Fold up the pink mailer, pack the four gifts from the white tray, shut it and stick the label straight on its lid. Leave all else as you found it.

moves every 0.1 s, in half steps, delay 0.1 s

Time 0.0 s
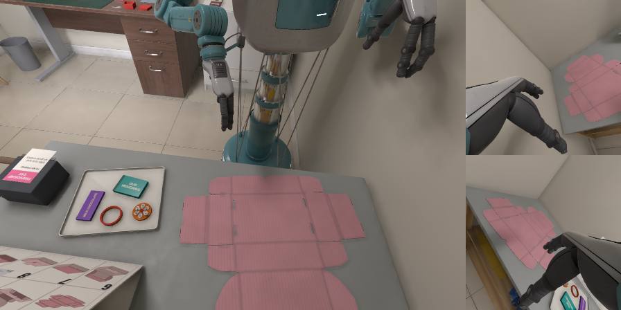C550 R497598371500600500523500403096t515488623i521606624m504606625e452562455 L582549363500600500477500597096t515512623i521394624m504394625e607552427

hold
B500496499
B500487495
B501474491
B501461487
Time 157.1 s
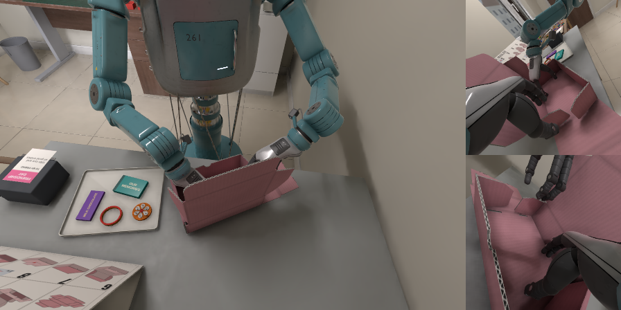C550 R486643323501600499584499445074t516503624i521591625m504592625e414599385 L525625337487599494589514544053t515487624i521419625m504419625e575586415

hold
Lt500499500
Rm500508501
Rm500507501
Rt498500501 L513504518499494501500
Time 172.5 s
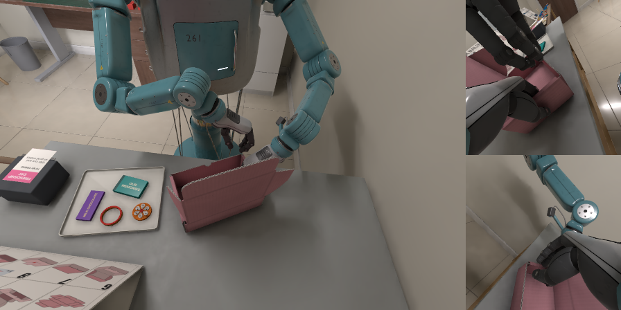C550 R507616357501600500600499493016t515532625i521562625m504563626e421595380 L523640345500600500593500537004t515453623i521434625m504433623e575586415

R499486510500530503500 L521500501500516500500
R500492506500520503500 L518502501500516500500
R500498503500508500500 L517502503501514499500
L511502500501510499500
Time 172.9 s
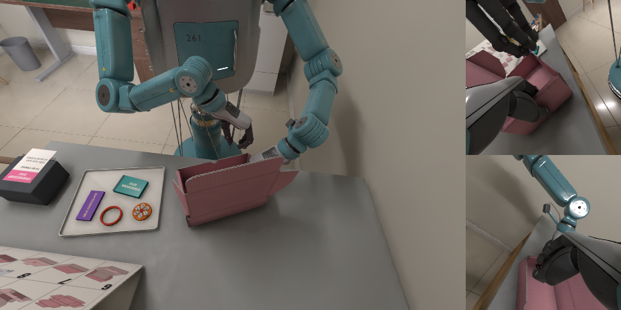C550 R507614359500600500597500475016t515531625i521562625m504562625e422596382 L527640345500600500597500526004t516453623i520434625m504434623e576584414

R500500500 L506502500t501481491
hold
hold
R472504492500514500500t500497500i500503500m500502500 Lt501485494i500511497m500505498
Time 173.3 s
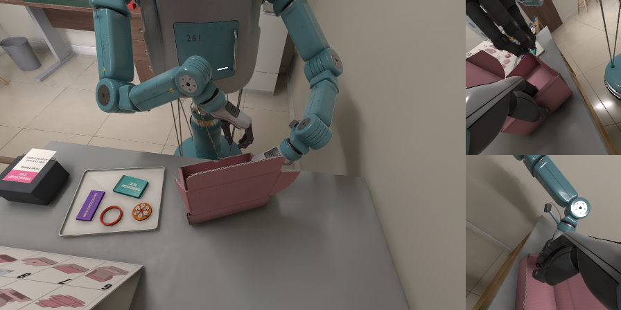C550 R507614359500600500597500475016t515531625i521562625m504562625e422597382 L528640345500600501597500523004t516453623i520434625m504434623e576584413

R442506482500530500500t500492500i500508500m500508500 Lt500495498i500504499m500502499
R428506480501536501500t500487500i500513500m500513500 Lt500501500i500499500m500499500
R430506480501536501500t500483500i500516500m500516500 L500496500t500501500i500499500m500499500
R430506480499538501500t500482500i500518500m500516500 L500460500t500502500i500498500m500498500
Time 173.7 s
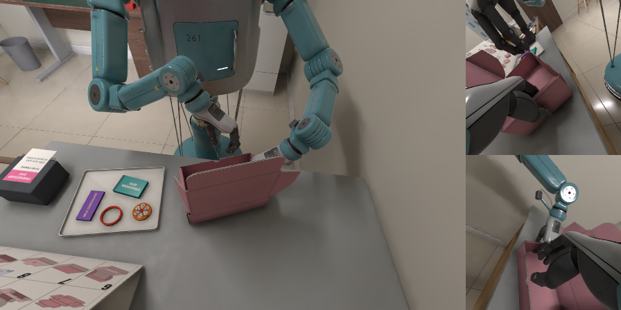C550 R496614355500600500590500456035t515522625i521572625m504572625e414599384 L528640345500600501597500523007t516454623i520432625m504433623e576584413

R429506481499538501500t500482500i500518500m500517500 L500418500t500502500i500498500m500498500
R429504481500538500500t500487500i500513500m500513500 L507396499497502500500t500508500i500494500m500494500
R430506480501536501500 L520398500497502500500t500521500i500488500m500488501
R433508479501536501500 L533402498496504501500t500524501i500484501m500483502e533456498
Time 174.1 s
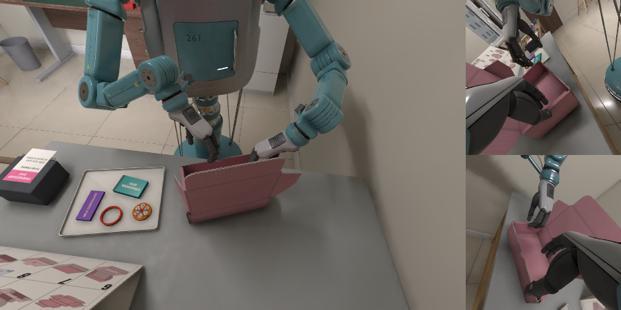C550 R481616351500600500574500433074t515502625i521592626m504591625e404600389 L529623345500600499597500522017t516460624i521428625m504428624e580579413

R435508481499536501500 L542406497493506501500t500523500e534454500
R433506482499538501500 L548408497492508500500t500514500i501494500m500494500
R433506482501538501500 L544414498494508500500i501500500m501500500
R435508481501536501500 L527446498497504500500i500503500m500502500
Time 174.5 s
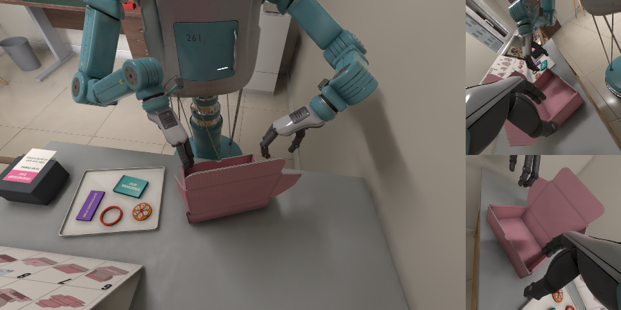C550 R467617347500600500554500416077t515501625i521593626m504593625e396601395 L538603345500600494598501518056t515485624i521414626m504414625e586570413

R438510481499536501500 L511480500i500504500m500503500
R439508482499536501500 Li500504500m500504500
R440508484500538500500 Li500503500m500504500
R440508484500538500500 L499502499
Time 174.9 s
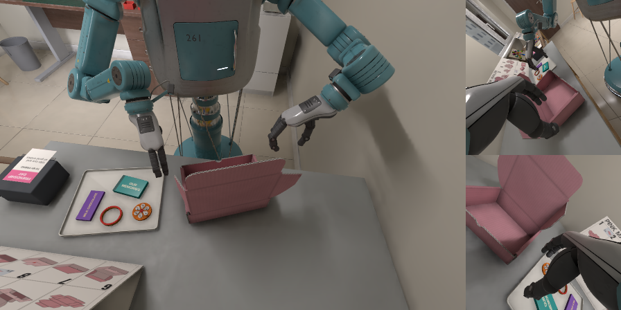C550 R454619343500600500530500404077t515501625i521593626m504593625e390601399 L540598345500600493599501517053t516486624i521418626m504418625e588567413

R442510482501536501500
R443510484500536503500
R442512485499538501500
R440514484499538501500
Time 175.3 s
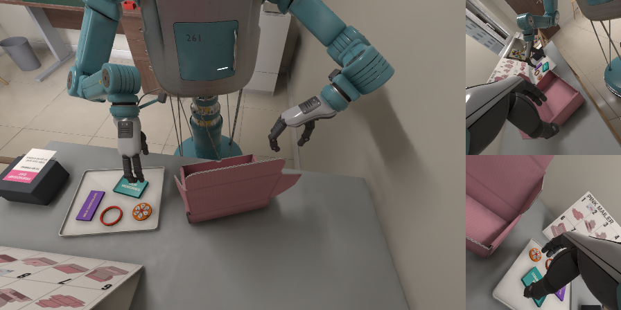C550 R441621339500600501503501400077t515501625i521593626m504593625e387602403 L540599344500600493599501517052t516486624i521419626m504420625e588567413

R443522484500536500500
R453544485500530500500
R465564490500520500500
R482548496500510500500
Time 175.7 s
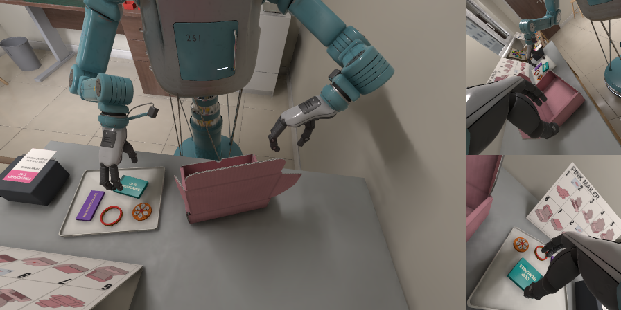C550 R431628336500600501479501402077t515501625i521593626m504593625e386603407 L540599344500600493599501517052t516486624i521419626m504420625e588567413

hold
hold
R500500500
hold
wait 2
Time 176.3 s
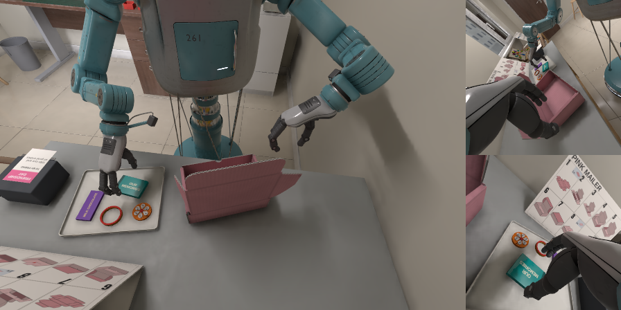C550 R429632336500600501476501403077t515501625i521593626m504593625e385604410 L540599345500600493599501517052t516486624i521419626m504420625e588567413

L500498503
hold
hold
hold
R501530499499502501500
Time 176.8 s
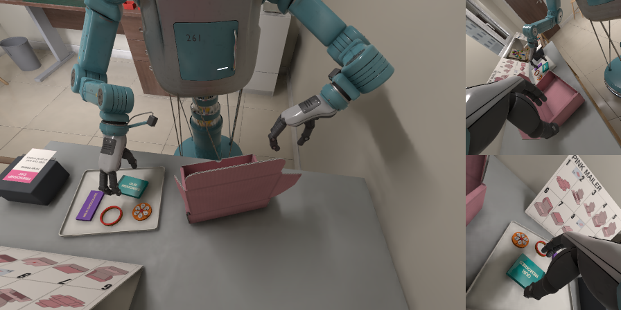C550 R429632336500600501476501403077t515501625i521593626m504593625e385604410 L540598345500600493599501517052t516486624i521419626m504420625e588567413

R501558499e503506514
R501560501
R499542501
R501522501
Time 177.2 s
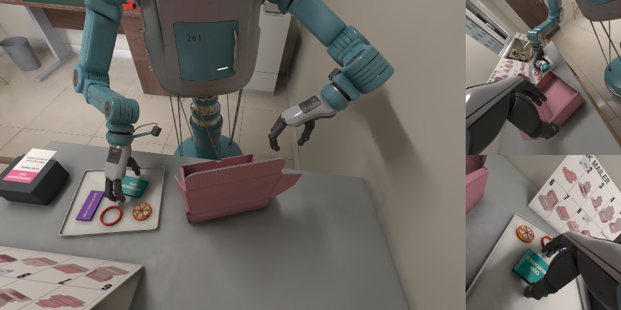C550 R429642335500600500476500403077t515501625i521593626m504593625e386605413 L540599345500600493599501517052t516486624i521419626m504420625e588567413

R500508500
hold
Rt500499500
Rt500504500i500497500m501498500
Rt501508500i500494500m501497500
R501506501t501513500i500492500m501495500
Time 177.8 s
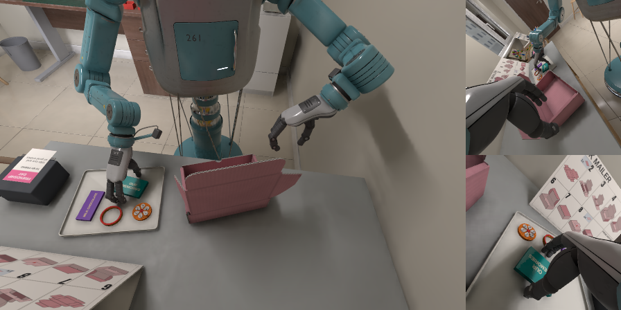C550 R429643335500600499475499403077t515500625i521593626m504592625e386605414 L540598345500600493599501517052t516486624i521419626m504420625e588567413

Rt501513500i500492500m500494500
R500504500t501513500i500493500m500493500
Rt501513500i500493500m500492500
Rt500512499i500493500m500492500
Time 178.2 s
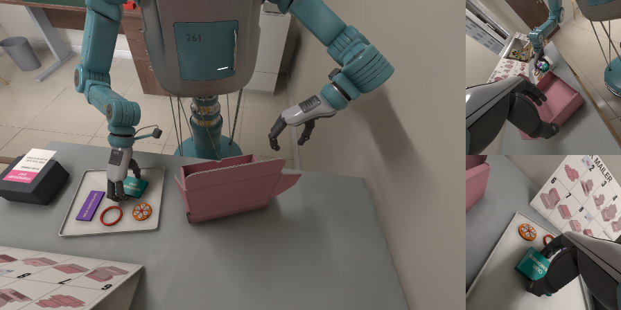C550 R429643335500600500476500403060t515510625i521583626m504587625e386605413 L540598345500600493599501517052t516486624i521419626m504420625e588567413

Rt500512499i500492500m500493500
Rt500512498i500491499m500494499
R499504501t501513499i500491499
Rt501513498m500494499
hold
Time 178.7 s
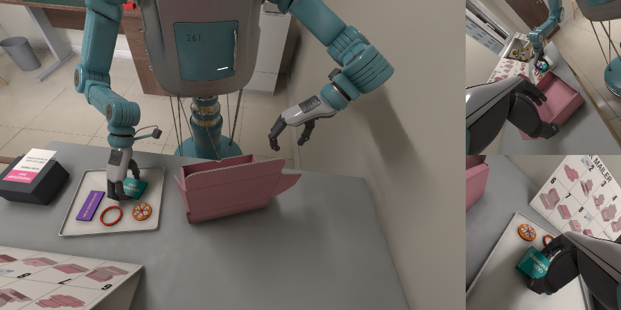C550 R429643335500600500476500403053t515512624i521581626m504581625e386605413 L540598345500600493599501517052t516486624i521419626m504420625e588567413

hold
hold
R500482503
R501456501
R504424499501500501500
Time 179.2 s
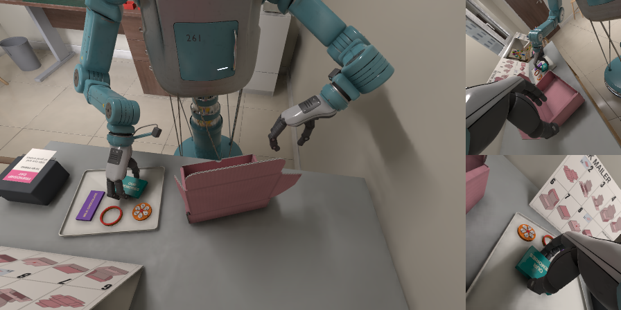C550 R429641336500600500476500403053t516512624i522581626m504581625e386605413 L540599345500600493599501517052t516486624i521419626m504420625e588567413

R514410500501496501500
R548422502501484501500
R583446503500474500500
R606468503500466500500
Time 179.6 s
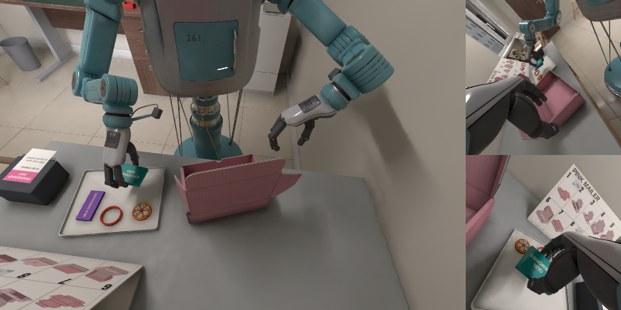C550 R436625336499600500483500401053t516512624i522581626m504581625e388604406 L540598345500600493599501517052t516486624i521419626m504420625e588567413

R613482504500464500500e555500456
R615488506501464499500
R615490506501468499500
R615492509501474499500
